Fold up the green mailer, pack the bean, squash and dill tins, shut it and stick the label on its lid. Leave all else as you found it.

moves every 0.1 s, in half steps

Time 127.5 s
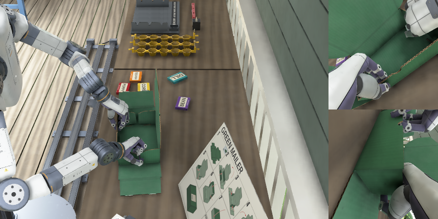C536 R473780550568573503509488599000t513534607i520548607m507545563r490542558l479541553e380740471 L447772588492600499400492501000t515461624i521448625m505448625r488451621l472450610e395732666

Rr500499502l500500501
Rm500499504
R507512497500500500500t503506497i501496497l500499502
R509510498501500496500t503510495i502493495l501500501
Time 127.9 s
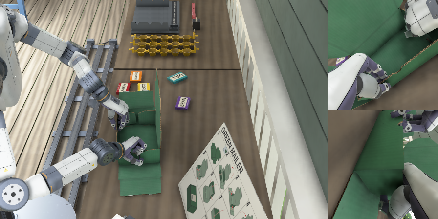C536 R473780550569572504508487599000t513534607i520548606m507544564r490541560l478540554e380740471 L447772588492600499400492501000t515461625i521448625m505448625r487451621l472450610e394732666

R509510498501500492500t503513493i502490493m500500502r500501499l500500499
R509510498502500490500m500501500r500501498
R509510498499500492500r500501497l500501498 L500514500502500500500
R508510499499502496500m500501499l500501498
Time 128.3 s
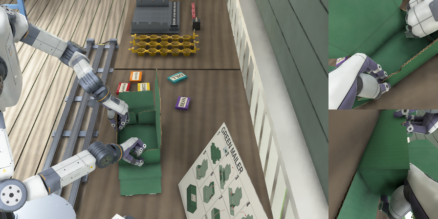C536 R474780550573568504507486599000t513535607i520548606m507545564r490542557l478541552e378741471 L447772588492600500400492501000t515461625i521448625m505448625r487451621l472450610e395732666

R506508499i502491494m500500499r499501498
R506508499500500500500
R507508497
hold
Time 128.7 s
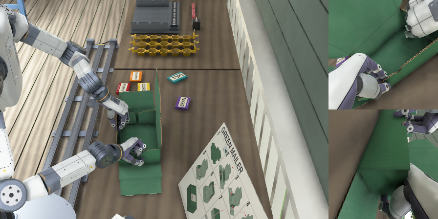C536 R474780550573568504507486599000t513535607i520548606m507545563r490543556l478542551e378741471 L447772588492600500400492501000t515461625i521448625m505448625r487451621l472450610e395732666

hold
R506508499499500496500 L502516500
R506508499497498493500 L504516501
R506508499496496491500
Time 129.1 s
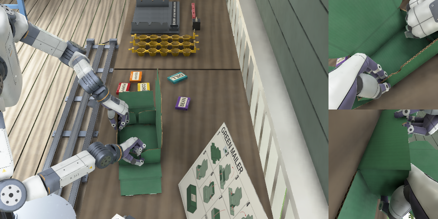C536 R474780550575566504506486599000t513535607i520548606m507545563r489543556l478542551e378741471 L447772588492600500400492501000t515461625i521448625m505449625r487451621l472450610e395732665

R507508497494496491500t503512494m500500499 L504514501
R507510497494496489500
R505510497496496489500
R505512497
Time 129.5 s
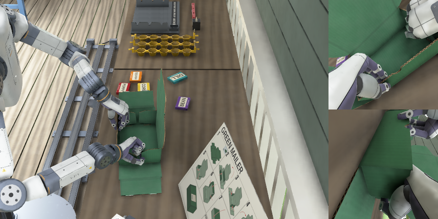C536 R475779550579562505502489599000t512535607i520548606m507545562r489543556l478542551e378740470 L447772588492600500400492501000t515462625i521448625m505449625r487451621l472450610e395732665

hold
R504514499497500495500
hold
hold
L506516501
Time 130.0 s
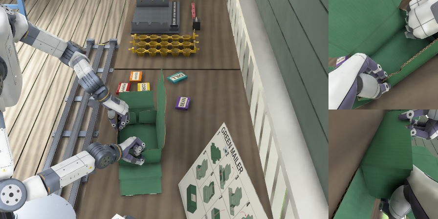C536 R475779550579561505502490599000t512535607i520548606m507545562r489543556l478542551e378740470 L447772588492600500400492501000t515462625i521448625m505449625r487451621l472450610e395732665

L508516501
Li499507497m500501499r500501499
L506514501
R504516499 L506514501
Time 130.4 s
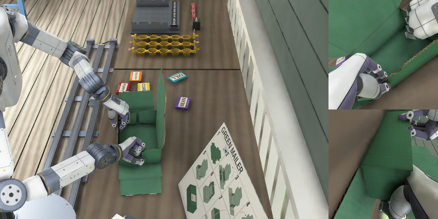C536 R475779550579561505502490599000t512535607i520548606m507545562r489543556l478542551e378740470 L448772588492600500400492501000t515462625i521449625m505449624r487451621l472450610e395732665

hold
R505518497
hold
hold
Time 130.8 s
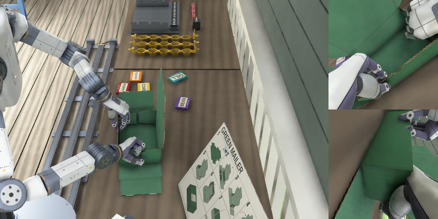C536 R475779550579561505502490599000t512535607i520548606m507545562r489543556l478542551e378740470 L448772588492600500400492501000t515462625i521449625m505449624r487451621l472450610e395732665

Lt502481492m499500500r501500500
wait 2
L504512501t501490497i500503499
L504508501t500500501i500501500
L502508500t500502500i500498500m500498500r499498500l500498500
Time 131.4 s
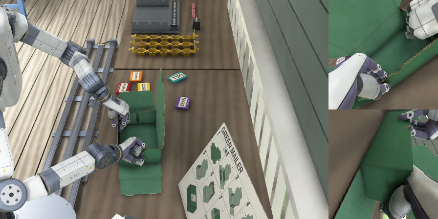C536 R475779550578562505502490599000t512535607i520548606m507545562r489543556l478542551e378740470 L448772588492600500400492501000t515463625i521448625m504448624r488450621l472450610e395732665

L502506500t500504500i500496500m501496500r499495500l500495500
Lt500506499i500488500m501491500r500492500l500486501
Lt500506500i500490500m500492501r500491500l500488500
Lt500503500i500494500m500494501r500492501l500493500
